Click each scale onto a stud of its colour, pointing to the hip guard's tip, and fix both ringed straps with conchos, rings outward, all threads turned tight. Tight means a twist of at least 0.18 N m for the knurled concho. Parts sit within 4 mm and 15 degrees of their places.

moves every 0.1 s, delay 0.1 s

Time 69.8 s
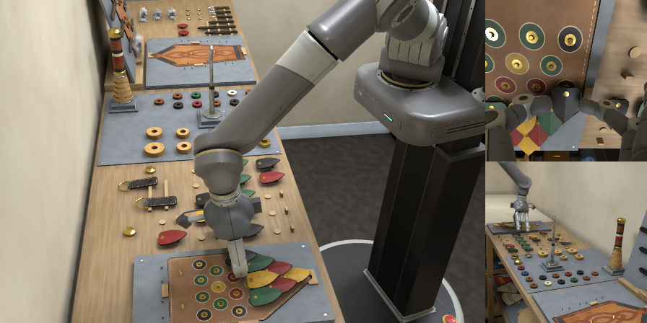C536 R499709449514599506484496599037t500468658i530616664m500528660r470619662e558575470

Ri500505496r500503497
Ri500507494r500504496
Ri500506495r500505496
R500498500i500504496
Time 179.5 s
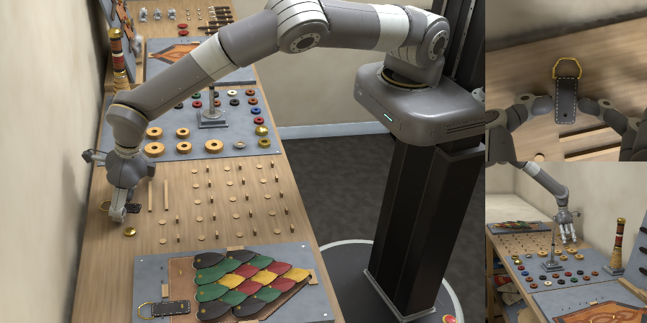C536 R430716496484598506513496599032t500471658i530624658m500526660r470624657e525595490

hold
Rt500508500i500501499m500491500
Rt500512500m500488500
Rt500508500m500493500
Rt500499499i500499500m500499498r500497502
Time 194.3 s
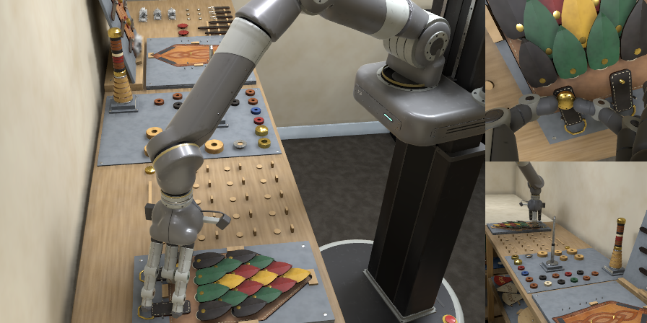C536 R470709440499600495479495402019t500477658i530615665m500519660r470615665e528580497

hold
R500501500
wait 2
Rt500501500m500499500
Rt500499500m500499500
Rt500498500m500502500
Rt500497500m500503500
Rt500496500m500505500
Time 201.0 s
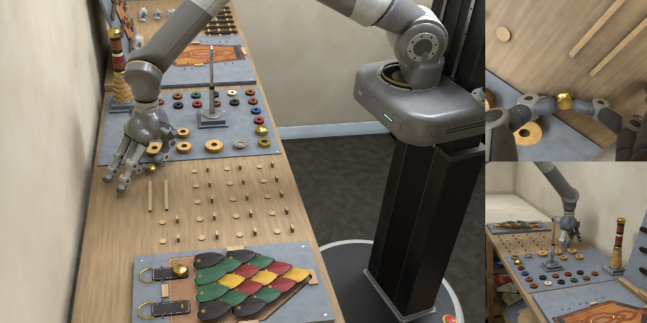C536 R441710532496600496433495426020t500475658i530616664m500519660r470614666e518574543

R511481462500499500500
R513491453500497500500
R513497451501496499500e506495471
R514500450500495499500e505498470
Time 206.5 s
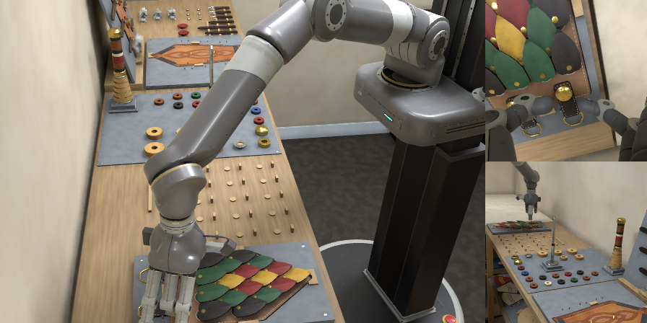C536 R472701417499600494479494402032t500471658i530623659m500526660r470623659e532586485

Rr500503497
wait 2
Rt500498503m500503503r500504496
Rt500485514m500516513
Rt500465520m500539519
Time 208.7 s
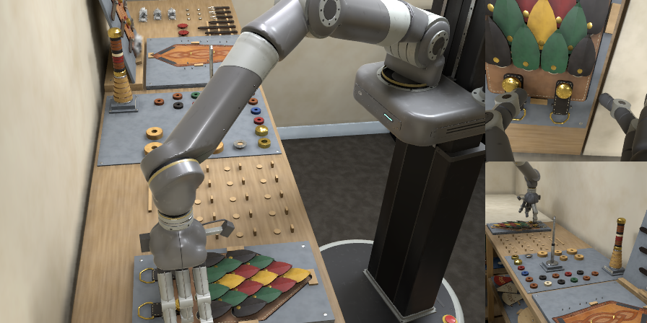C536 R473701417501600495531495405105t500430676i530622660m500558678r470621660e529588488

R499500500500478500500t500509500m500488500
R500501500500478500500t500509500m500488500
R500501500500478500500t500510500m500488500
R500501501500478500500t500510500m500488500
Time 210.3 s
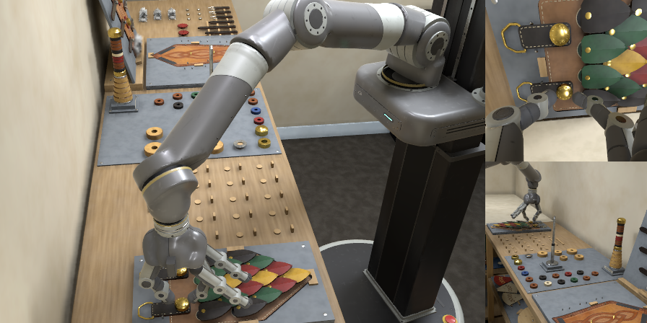C536 R472703417504600500600496508014t500476675i530621660m500513676r470620661e525596490

R501501500500484500500t500516494i500499500m500481491r500499500
R500500500500485500500t500501500i500504496m500501500r500502498
R500500500500489500500t500497502i500503497m500512504
R500500500500495500500i500507494
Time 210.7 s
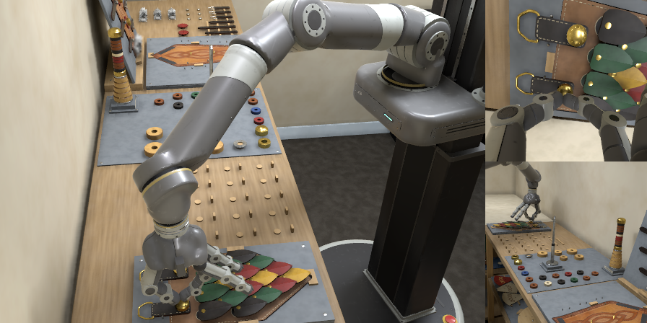C536 R473703417504600501595496532002t500483673i530618663m500507674r470623659e524596490

hold
Rm500503501
Ri500504496
R500503500t500502499i500502498m500497499
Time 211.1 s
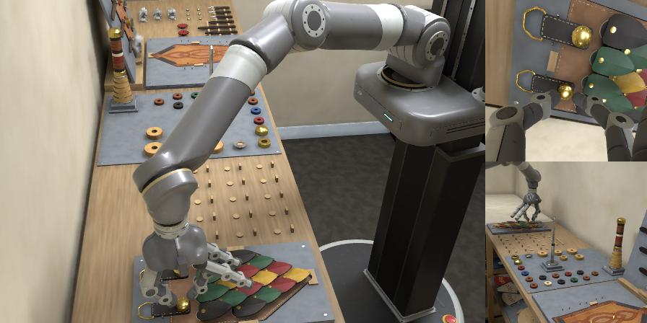C536 R473703417504600501594496534018t500478675i530623659m500519678r470624657e524596490

R500509501t500509497i500499501m500486495r500495504
R500510501500512500500t500503499i500502498m500495498r500500501
R500506501500532500500t500506498i500500499m500491497r500495504
R501505501501546500500t500501500i500498501m500497499r500494505e510493490
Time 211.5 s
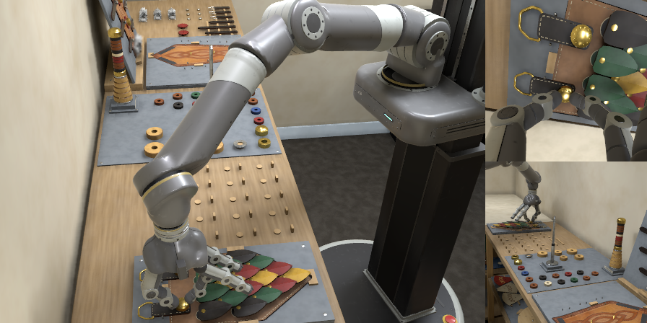C536 R472705418504600500598496521011t500481674i530621660m500515676r470622659e525597490

R501505501501550500500m500497500e515489487
R501504500500551500500e511491490
R501504501500551500500
R500505501500552500500r500499501
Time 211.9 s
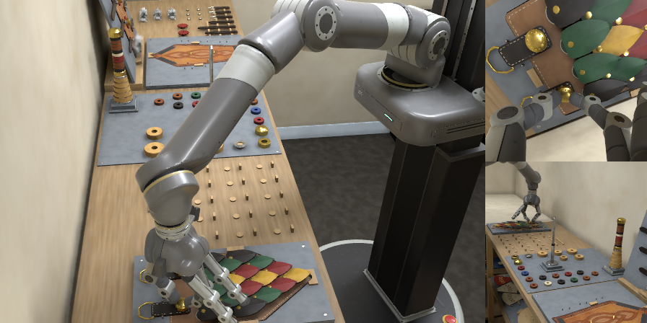C536 R473705417503600498585496448011t500481674i530614666m500515676r470616664e530592485

R500505501500551500500
R501505501500551499500
R501505501500551499500i500505496
R501505501501551500500r500499500
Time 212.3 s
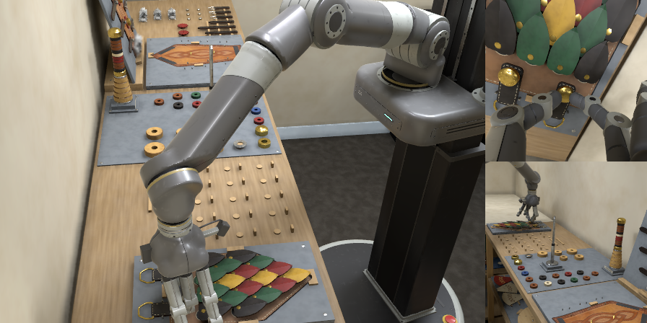C536 R472705417501600496525495403011t500481674i530614666m500515676r470616665e533589482

R501505501501551500500
R501505500500552499500r500499500
R501505501500553499500
R501505501500554500500r500500501
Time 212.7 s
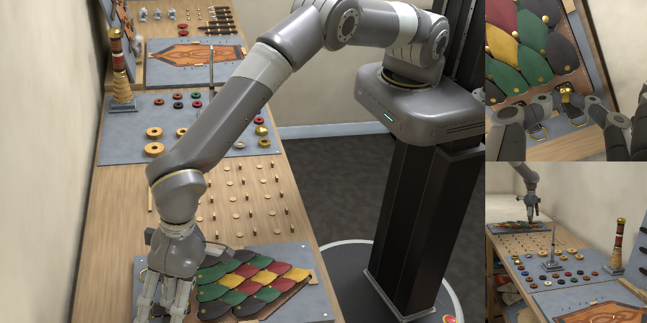C536 R472705418498600496449496414010t500481674i530615665m500515676r470614665e538589478

R501505500500554500500r500500501
R501505500500554500500
R501505500501553499500i500503498r500500499
R501505500501554499500
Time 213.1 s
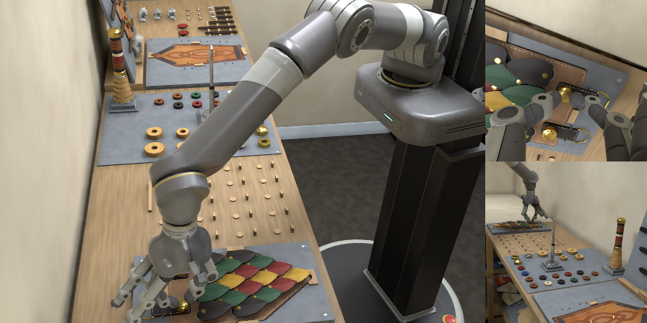C536 R472705418496600499403496478011t500481674i530615665m500515676r470614666e544590472

R501505500500555500500r500500499
R501505500500556500500r500499501
R501505500500556500500
R501505500500556500500
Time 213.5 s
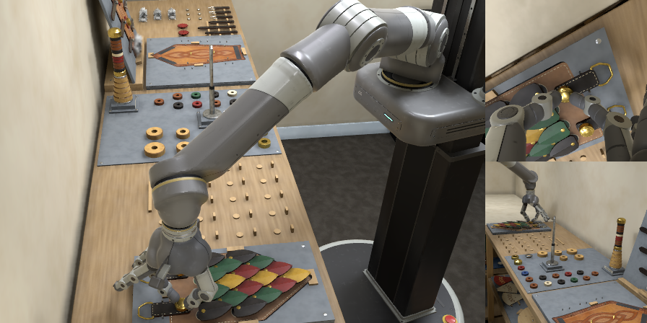C536 R472705418497600502418496557010t500481674i530618663m500515676r470614665e548594467

R501505500500556500500
R501505500500556499500
R501505500500556499500
R501505500501556500500e506517491
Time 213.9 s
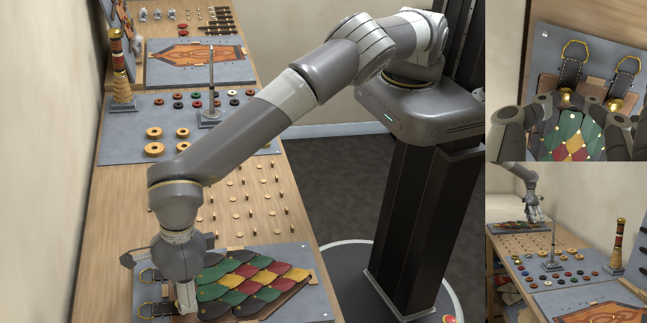C536 R472705418500600503489497599011t500481674i530618663m500515676r470613666e550599464

R501505500501556500500e506517491
R501505500500556500500
R501505500500556500500
R501505500500555499500
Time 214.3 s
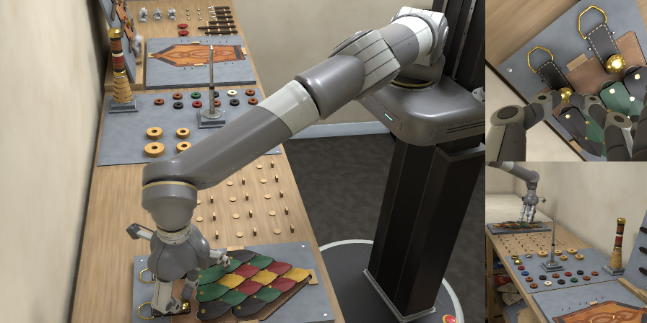C536 R472705418502600503567496574011t500481674i530618663m500515676r470613666e553605461

R501505500500537499500
R501505500500515500500
hold
hold
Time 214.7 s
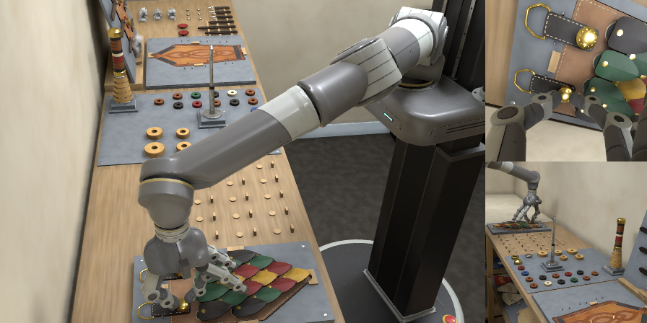C536 R473705418503600501592496539010t500481674i530618663m500515676r470613666e554606460

R500500500
R500496500500496499500t500501500m500499500
R500496500500476499500t500499500m500501500
R500496500500456500500t500499500
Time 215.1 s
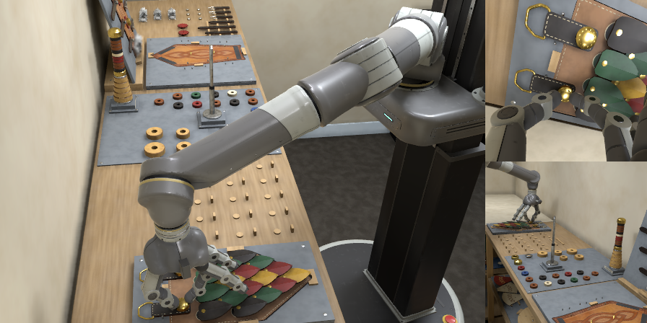C536 R473704418504600502589496545010t500481675i530618663m500515677r470613666e553605461

R500497500500446500500i500501499m500502500r500503498
R500499500500445500500t500499501i500504497m500503501r500507495
R499499500500445500500t500498501i500505496m500503501r500508493
R500500501500445500500i500505496m500503501r500507494
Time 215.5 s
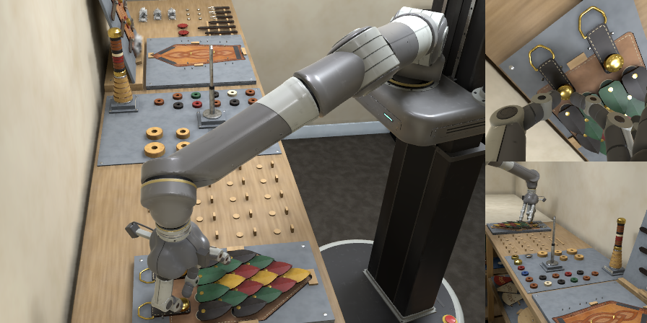C536 R472703418501600504529496596014t500480675i530621661m500517677r470618663e551600463

R500500500500445500500r500505495
R500500500500445500500i500502498r500504497
R500499500500445500500
R500500501500445500500
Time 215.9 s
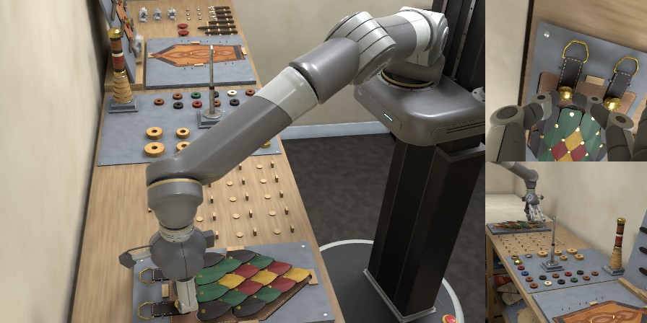C536 R472703418498600504447496585017t500479675i530623659m500519678r470625657e549595466

R500500500500445500500i500503497
R500500500500445499500e493492509
R500499500500445499500
R500500501500446500500
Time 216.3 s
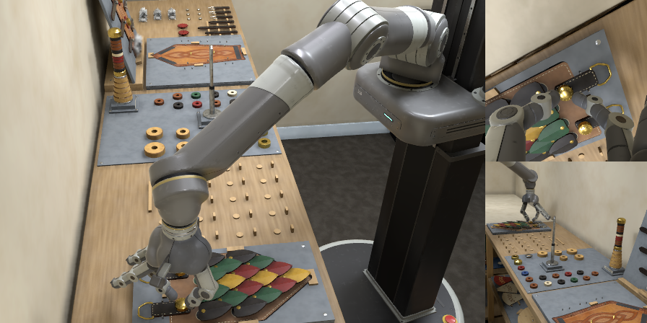C536 R472703417496600501401496516017t500479675i530622659m500519678r470625657e546590470

R500500501500447500500
R500500501500448500500
R500500500500448500500
R500499500500448500500
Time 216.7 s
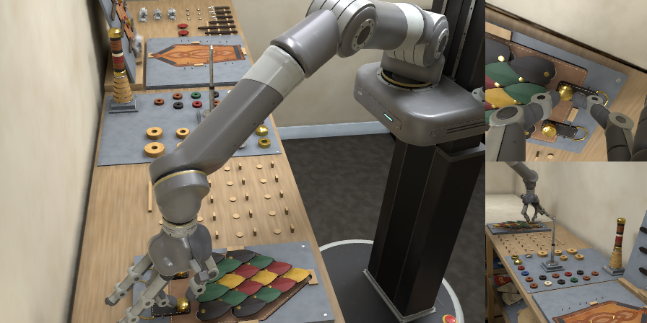C536 R472704418497600498421496439017t500479675i530622659m500519678r470625657e541587476

R500500501500448499500i500504496
R500500500500448499500
R500500500500449500500
R500500500500450500500
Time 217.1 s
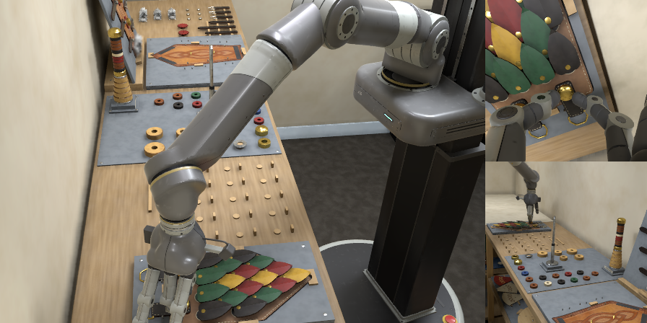C536 R472703417500600496488496401017t500479675i530622659m500519678r470625657e535588482

R500500501500450500500
R499500500500450500500
R500500500500450500500
R500501500500450499500
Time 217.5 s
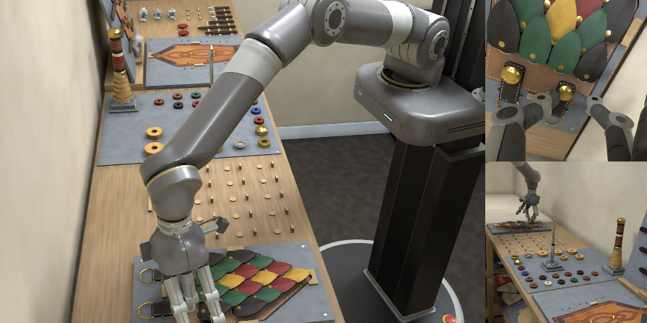C536 R472703418502600497561496421017t500479675i530622659m500519678r470625657e530590485

R500500500500450500500
R500500501500450500500
R501500501500449500500e490509507
R500501500500448500500e484515514
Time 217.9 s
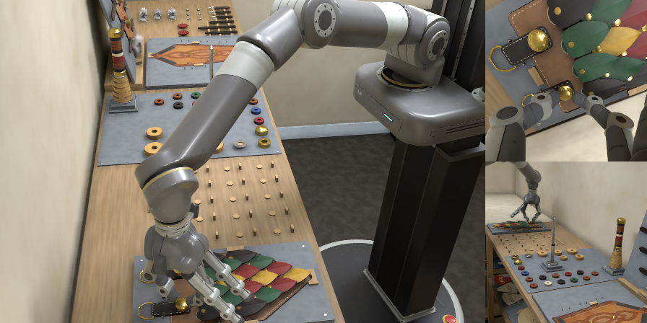C536 R473703418504600499599496486017t500479675i530622659m500519678r470625657e527594488

R499500500500458500500e484515515
R499500501500479500500
hold
R501500499500500500500
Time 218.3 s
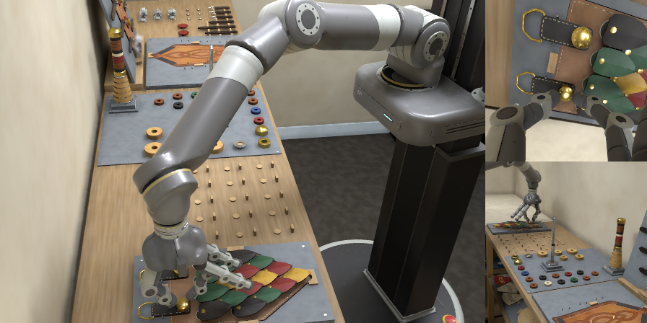C536 R472703418504600501594496534017t500479675i530622659m500519678r470625657e523598492

hold
hold
R501505500t500501500i500502498m500498500
R501509500500503500500t500507498i500499500m500489496r500497502
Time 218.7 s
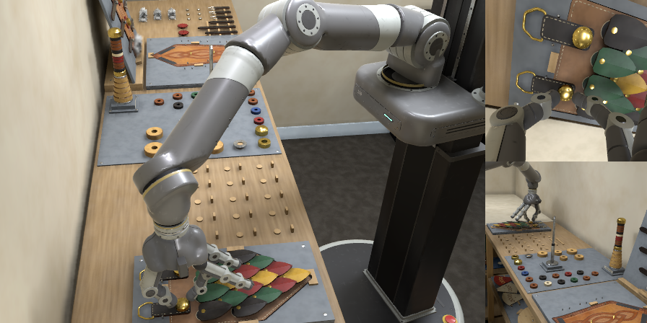C536 R472704418504600501594496534017t500479675i530622659m500519678r470625657e523598492

R500507500500520500500t500503499i500502498m500496498r500499500e503500495
R501504500500539500500t500503499i500502498m500495498r500498501e510492488
R501504500500548500500i500502498m500496499r500496504e515488484
R501503500500551500500i500501499r500496503
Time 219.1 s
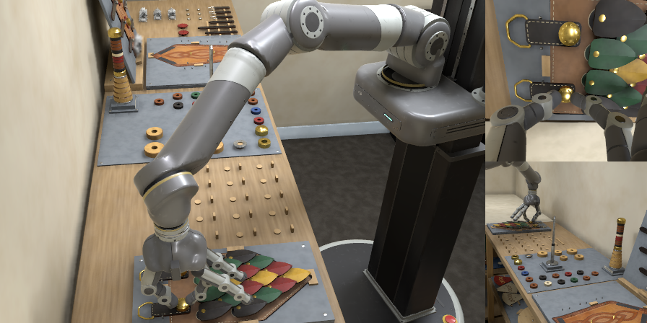C536 R472705417504600500600496496013t500481675i530619662m500516676r470622659e526595488

R501503500500551499500r500494505
R501503500500551499500r500499501
R501503500500551500500i500503498r500503497
R501503500500551500500
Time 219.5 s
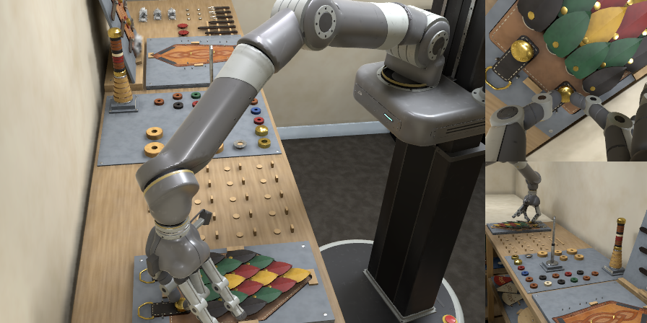C536 R472705417502600497569496427012t500481675i530617664m500516676r470615665e530592485

R501503500500552499500
R501503500500552499500m500497500r500497502
R501503500500551500500
R501504500500551500500i500499500
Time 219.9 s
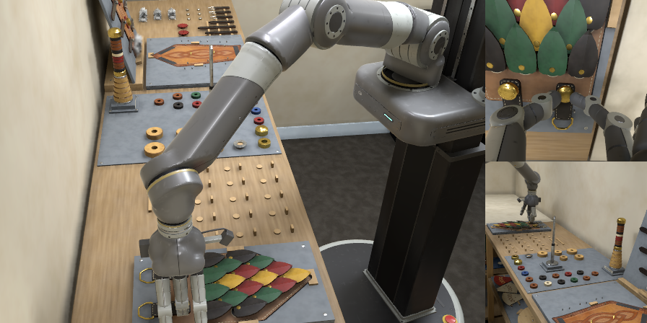C536 R472705417500600496498496400012t500480675i530619662m500516677r470617663e534589482

R501504500500552500500
R501504500500553500500i500498502
R501504500500554500500i500496503r500499501
R501504499500554500500r500498501
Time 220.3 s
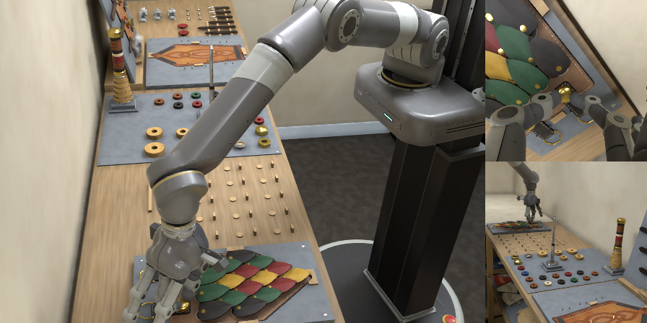C536 R472705418497600497427496431012t500481675i530619662m500515677r470615665e539589477

R501504499500554500500i500499500
R501504499500554500500r500498501
R500504500500554500500r500499501
R500504500500555500500
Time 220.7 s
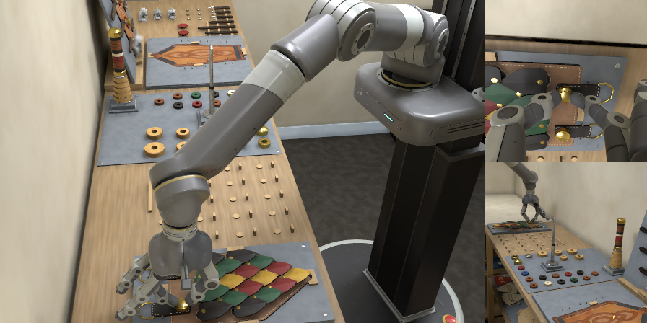C536 R472705418496600500400496506012t500481675i530611668m500516677r470613666e544591471

R500504500500556500500r500499501
R501504500500556500500i500506496
R501504500500556500500
R500504500500556500500
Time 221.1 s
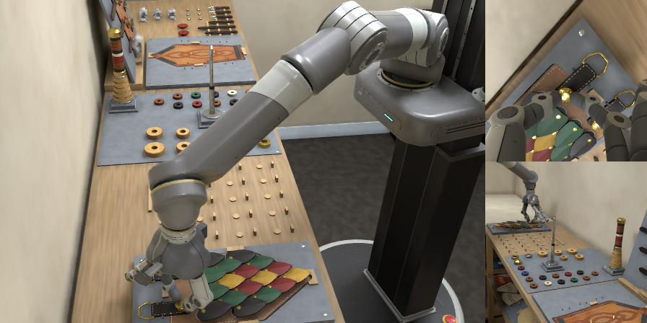C536 R472705418497600503438496578012t500481675i530614666m500516677r470612667e548596466

R500504500500556500500m500497499r500499501
R501504499500556500500
R501504499500556500500i500499500e507515491
R501504500500556500500
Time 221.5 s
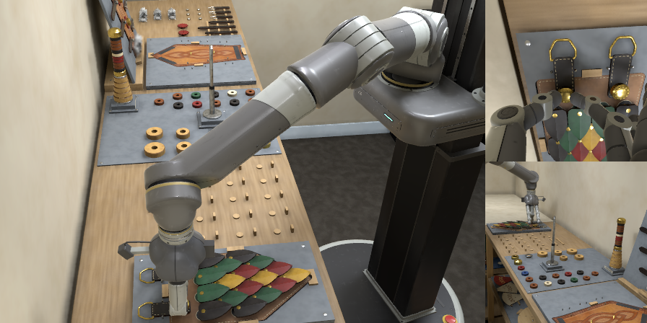C536 R472705418500600504518496598012t500481674i530617664m500516677r470611667e551601463

R501504500500556499500i500498501
R501504500500556499500i500496503r500500499
R501504500500549500500i500497502r500501499
R501504500500528500500
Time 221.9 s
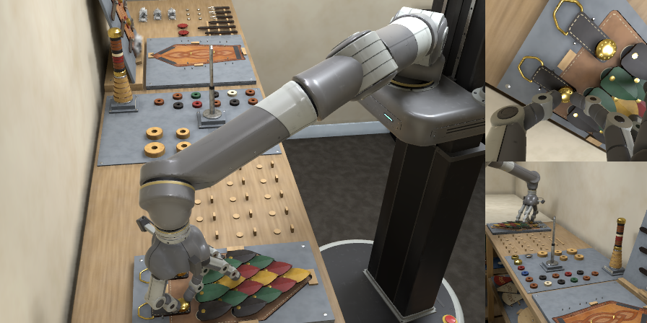C536 R472705418503600502585496553011t500481674i530613666m500516677r470611668e553605461

Rr500502499
hold
hold
R501499499t500501500m500498500
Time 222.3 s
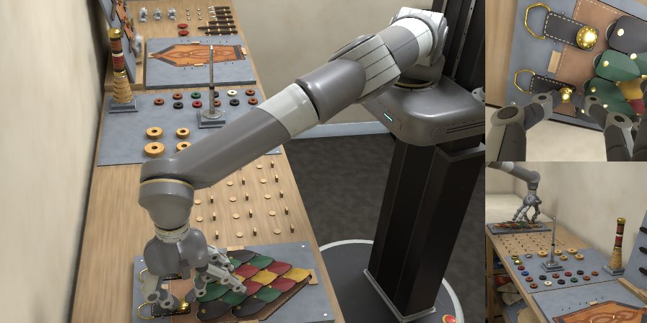C536 R472705418503600501592496539011t500481675i530612667m500516677r470613666e553605461

R501496499500496500500m500499500
R500496500500477500500t500499500m500501500
R500496501500456500500t500499500
R499498501500447500500t500498501i500506496m500503501r500505496
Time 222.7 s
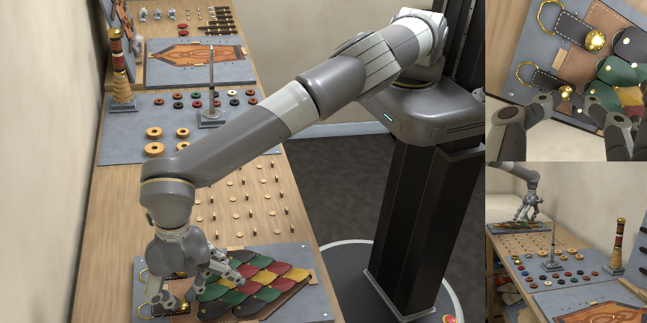C536 R473704418503600503573496568012t500481675i530612666m500516677r470613666e552602462

R499499500500445500500t500498501i500509494m500503501r500508494
R500500500500445500500t500498501i500509493m500503501r500509493
R500499500500445500500i500506495r500507495
R500500501500444500500i500504496r500504496
